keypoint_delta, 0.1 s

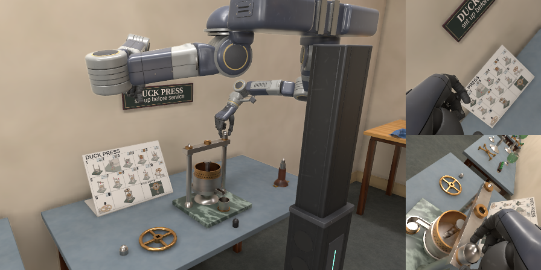R 114 406 1405, 0 100 0, -78 0 -63, 22, tips 15 21 124, 16 73 126, 6 43 74, -10 41 66, -21 39 59. L -232 213 1119, 0 100 0, 35 0 -93, 29, tips 16 -17 107, 16 -77 108, 6 -44 74, -9 -40 66, -21 -39 60. Base. Camera 740, 1 28 96, 100 -2 0

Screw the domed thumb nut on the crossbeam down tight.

R500500500486499505511499494t500500500i500500500m500500500r500500500l500500499 L500500500500500500500500500t500499500i500500500m500500499r500500500l500500500 B500500500
